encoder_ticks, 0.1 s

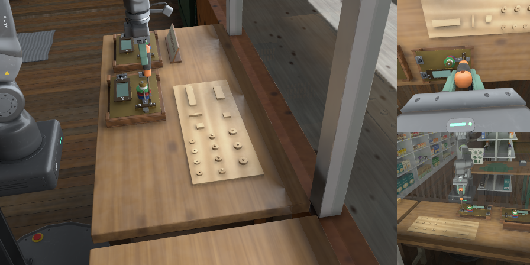R joints -23 21 91 0 67 22, 474 108 207, 0 0 -100, 3 -100 0, 31. Torso joints 503. Base. Camera 480 -1080 815, 10 79 -61, 99 -16 -4
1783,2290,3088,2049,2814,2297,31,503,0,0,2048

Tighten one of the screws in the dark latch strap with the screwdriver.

1783,2292,3088,2048,2814,1972,0,503,0,0,2048
